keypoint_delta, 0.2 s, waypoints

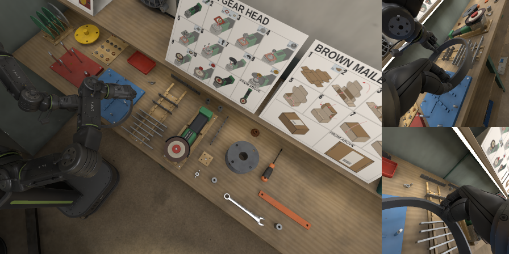R -268 849 460, 13 99 5, 93 -14 35, 0, tips 13 33 104, 21 43 105, 5 44 105, -9 36 47, -19 35 43. L -470 849 384, 13 99 5, -93 14 -35, 0, tips 14 -34 104, 20 -45 106, 7 -44 105, -9 -36 47, -19 -35 43. Base. Camera 1013, 2 94 34, 100 -2 0

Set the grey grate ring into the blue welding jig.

R497501506497501498505499501t505529484i495486493m499486491r500500500l500500500 L498501504496500498504499501t504470484i495518492m497514492r500500500l500500500 B500500500
